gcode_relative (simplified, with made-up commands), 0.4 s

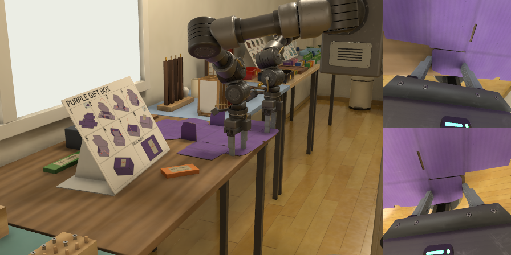R 410 -162 14, -1 5 -100, 9 -99 -5, 72. L 410 148 15, 0 -5 -100, -9 -99 5, 72. Base. Camera -260 1598 546, 49 -83 -27, -86 -51 0

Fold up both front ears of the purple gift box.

T1 G91 G1 X1.1 Y0.7 Z3.9 A0.9 B-7.5 C-5.8 S70.4
T2 G91 G1 X1.4 Y-1.5 Z3.8 A-0.3 B-7.2 C5.5 S70.4
